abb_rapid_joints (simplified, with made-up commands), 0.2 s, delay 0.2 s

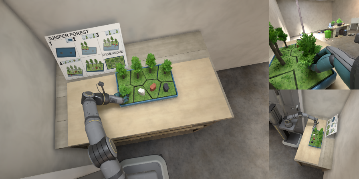R joints -21 62 -3 61 127 -87 11, 591 -7 89, 56 -56 -62, -71 -70 -1, 3, tips 13 30 105, 17 46 106, 4 45 105. Torso joints 499. Base. Camera 260 -72 961, 37 1 -93, -15 -99 -7
MoveAbsJ [-21.3,61.8,-3.0,60.5,127.0,-87.2,11.0], v10, fine, tool0;
g_MoveTo 3.0;
Set_thumb [12.8,30.1,104.6];
Set_index [17.4,46.0,105.9];
Set_middle [3.8,45.4,105.5];
Set_torso [498.6];
Set_base [0.0,0.0,0.0];

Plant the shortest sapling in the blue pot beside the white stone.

MoveAbsJ [-19.2,61.5,-1.5,60.3,128.6,-85.6,8.8], v50, fine, tool0;
g_MoveTo 0.0;
Set_thumb [17.9,46.2,98.9];
Set_index [16.5,32.5,100.1];
Set_middle [3.8,44.1,105.1];
